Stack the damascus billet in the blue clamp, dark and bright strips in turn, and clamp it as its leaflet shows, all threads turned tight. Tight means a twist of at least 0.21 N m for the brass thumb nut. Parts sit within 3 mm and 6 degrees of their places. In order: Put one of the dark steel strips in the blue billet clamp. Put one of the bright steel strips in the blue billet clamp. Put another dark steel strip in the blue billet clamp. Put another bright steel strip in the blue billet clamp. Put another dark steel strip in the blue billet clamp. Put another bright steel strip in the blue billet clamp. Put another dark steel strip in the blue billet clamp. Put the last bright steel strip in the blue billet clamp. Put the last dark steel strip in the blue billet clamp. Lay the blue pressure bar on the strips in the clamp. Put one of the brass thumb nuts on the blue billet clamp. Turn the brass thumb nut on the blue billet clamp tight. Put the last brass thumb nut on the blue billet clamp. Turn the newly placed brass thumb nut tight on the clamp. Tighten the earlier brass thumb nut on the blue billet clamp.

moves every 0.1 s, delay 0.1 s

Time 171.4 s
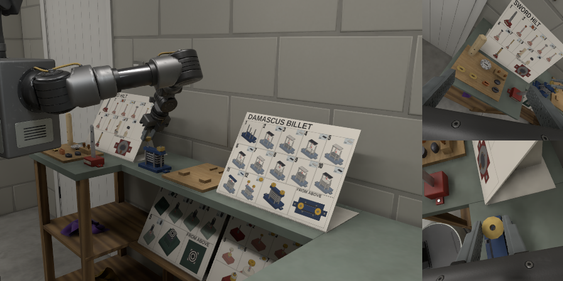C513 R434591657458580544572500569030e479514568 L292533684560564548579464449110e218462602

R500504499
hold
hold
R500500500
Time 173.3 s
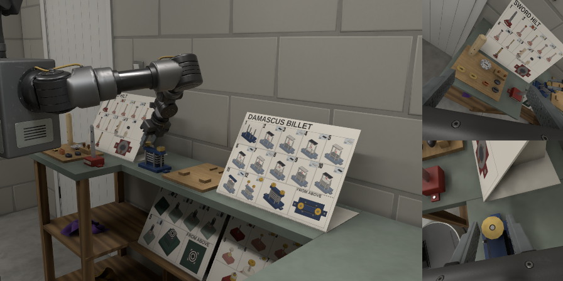C513 R434597657458580544572500570041e479518569 L292533684560564548579464449110e218462602

hold
R500500499496500496500
R501501499491500492500
R501501500488500488500
R500501499486500487500
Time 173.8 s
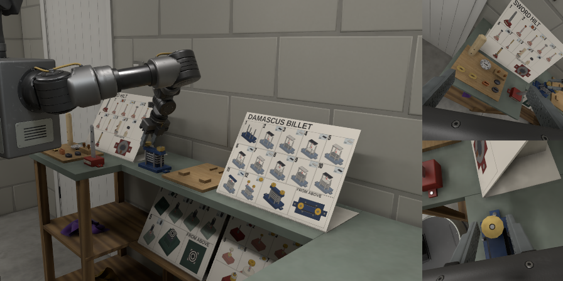C513 R434597656466587535572500570041e474512576 L292533684560564548579464449110e218462602

R501501499485500486500
R501501498485500486500
R502501498485500485500
R502501499486500486500
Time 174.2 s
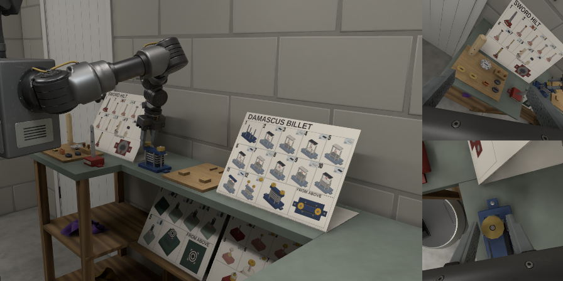C513 R435597656482597518572501570041e465506586 L292533684560564548579464449110e218462602

R501501499487500487500
R500500499489497489500
R500500499494481493500
R500500499498463497500
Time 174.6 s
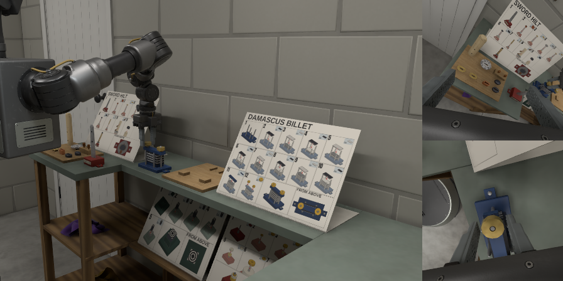C513 R435598656499600501569500573041e451501599 L292533684560564548579464449110e218462602

R501500499500454499500e495495502
R500500500500452500500e500500500
R500500500500452500500
R500500500500455500500
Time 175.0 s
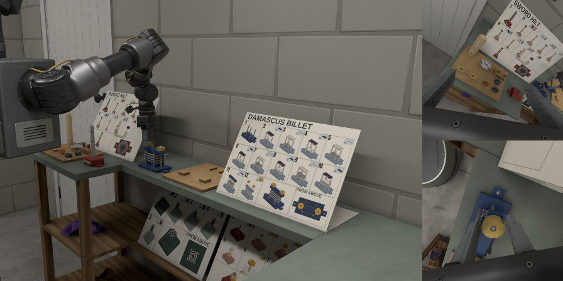C513 R435598655500600500501500600041e447499601 L292533684560564548579464449110e218462602

R500499500500472500500
R500500500500489500500
hold
hold
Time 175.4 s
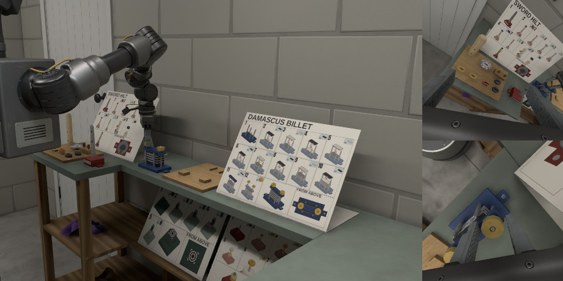C513 R435598655500600500476500597041e446497601 L292533684560564548579464449110e218462602

R500500500500500500460
R500500499
hold
hold
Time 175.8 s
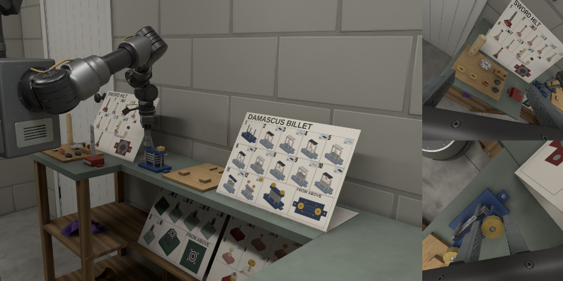C513 R435598655500600500476500597031e446497601 L292533684560564548579464449110e218462602

R501499499500504500500
R501499500500522500500
R501500500500542500500
R501500500500552500500
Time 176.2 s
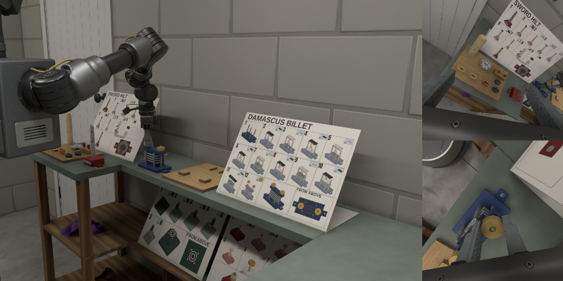C513 R435598655500600500506500600030e448499601 L292533684560564548579464449110e218462602

R501500500500554500500
R501500500500554500500
R501500500500555500500
R501500500500554500500
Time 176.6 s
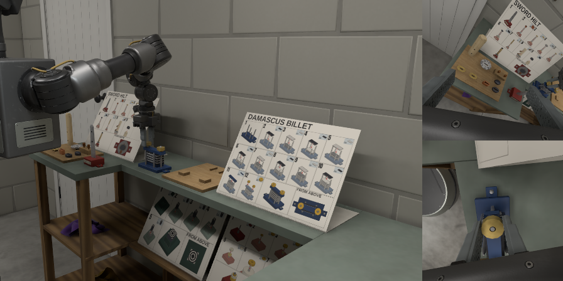C513 R435598655500600500568500573030e450503601 L292533684560564548579464449110e218462602

R501500500500551500500
R501500500500532500500
hold
hold
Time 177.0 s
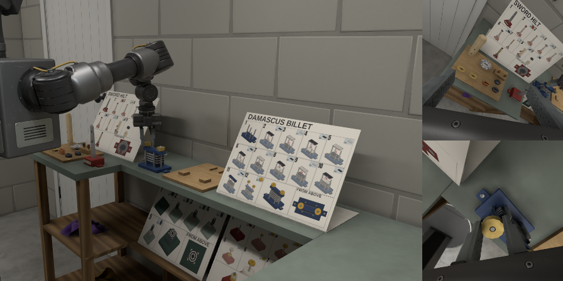C513 R435598655500600500597500524030e452508600 L292533684560564548579464449110e218462602

R501500500500500500500
L501500500
R501500500500499500511
R501500500500497500500
R501500500500493500500
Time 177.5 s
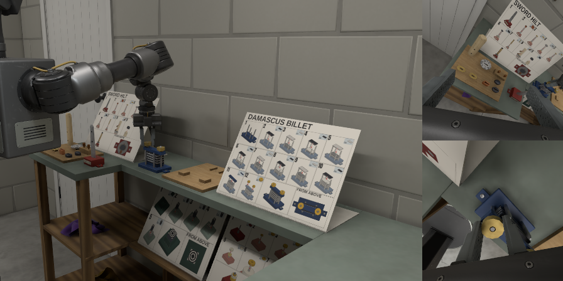C513 R435598655500600500597500524030e452508600 L292533684560564548579464449110e218462602

R501500499500476500500
R500500499500459500500
R500500499500450500500
R499500499500449500500
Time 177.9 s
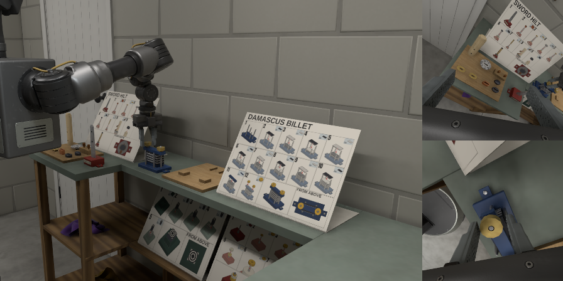C513 R435598655500600500573500568041e451505600 L292533684560564548579464449110e218462602

R499500499500449500500
R500499500500449501500
R500500500500450501500
R500500500500453500500
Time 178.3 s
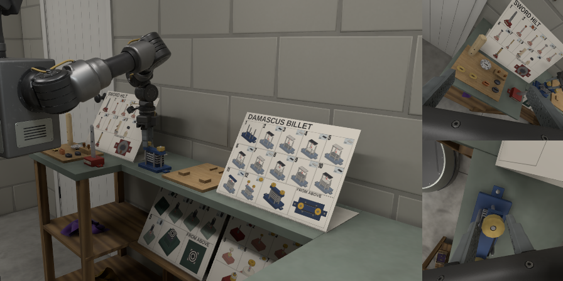C513 R435598655500600500517500599041e450502600 L292533684560564548579464449110e218462602

R500500500500469500500
R500499500
hold
hold
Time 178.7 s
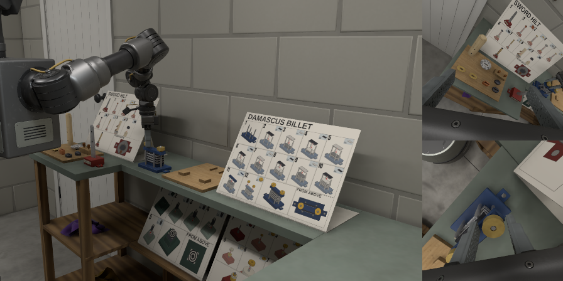C513 R435598655500600500481500598041e448499601 L292533684560564548579464449110e218462602

R500500500500502500460
R500500500500507500500
R500500500500524500500
R501500500500541500500
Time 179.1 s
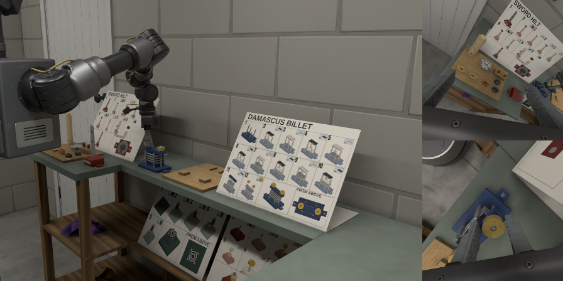C513 R435598655500600500496500600031e448500601 L292533684560564548579464449110e218462602

R501500499500549500500e505508499
R501500500500551500500
R501500500500551500500
R501500500500551500500
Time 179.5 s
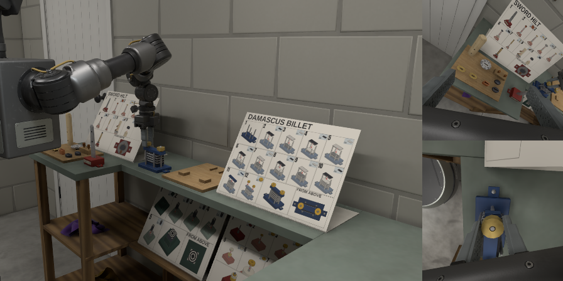C513 R435598655500600500563500577031e451504600 L292533684560564548579464449110e218462602

R501500500500551500500
R501500500500547500500
R502500500500531500500
R502500500500512500500
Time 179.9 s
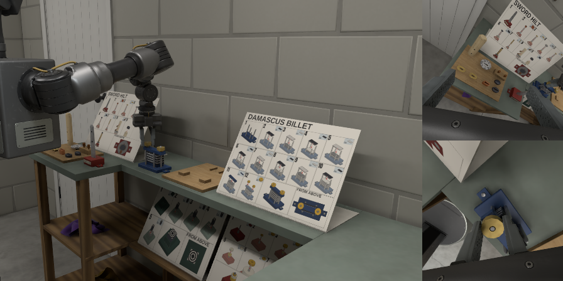C513 R435598655500600500596500528031e453508600 L292533684560564548579464449110e218462602

hold
hold
R502500500500498500510
R501500500500493500500
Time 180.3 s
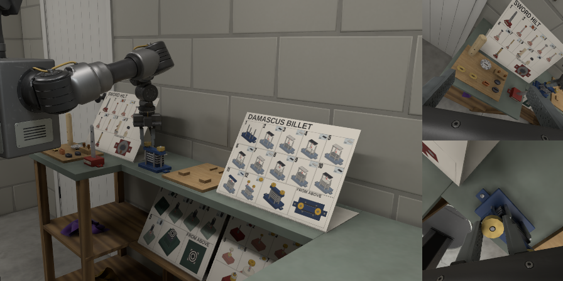C513 R435598655500600500597500524031e453509600 L292533684560564548579464449110e218462602

R501500499500474500500
R501500499500454500500
R500500500500444500500
R499500500500441500500
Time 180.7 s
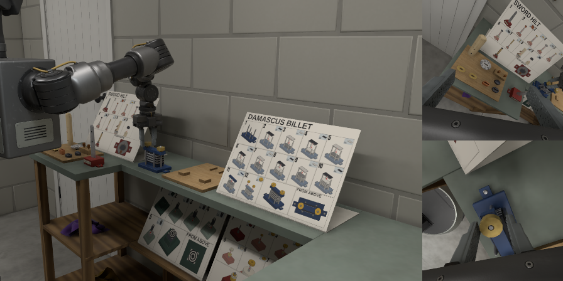C513 R436598655500600500569500572041e452505600 L293533684560564548579464449110e219462602

R498500500500442500500e491485502 L499500500
R499499500500443500500
R500499500500443500500
R500500499500447500500
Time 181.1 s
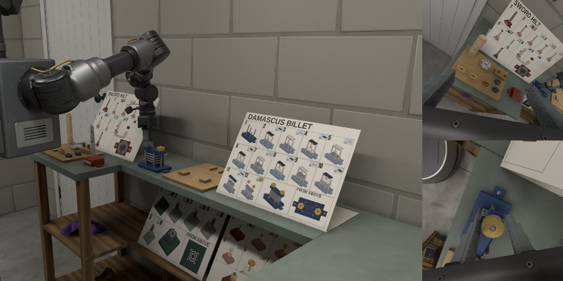C513 R435598655500600500503500600041e449501601 L292533684560564548579464449110e218462602

R501500500500466500500
R501500500500487500500
R500500500
R500500500500500500500
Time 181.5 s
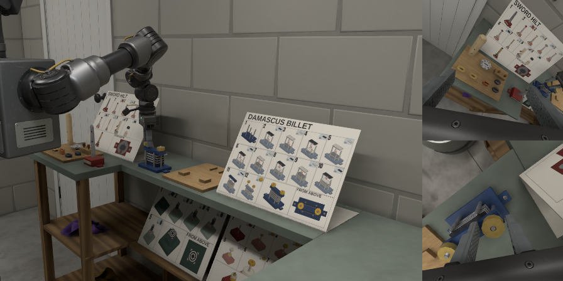C513 R435598655500600500463500593041e447498601 L292533684560564548579464449110e218462602

hold
hold
R500500499500502500460
R500500499500508500500
R500500500500526500500
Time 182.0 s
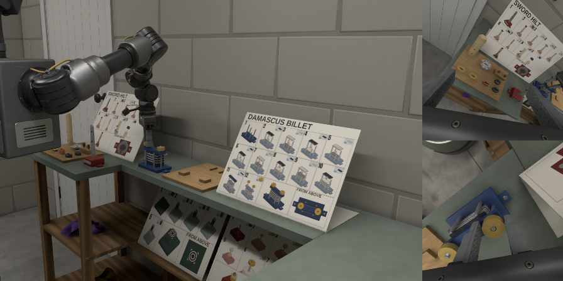C513 R435598655500600500465500594031e447498601 L292533684560564548579464449110e218462602

R501500499500545500500 L501499499
R501500499500556500500
R501500499500557500500
R501500499500558500500
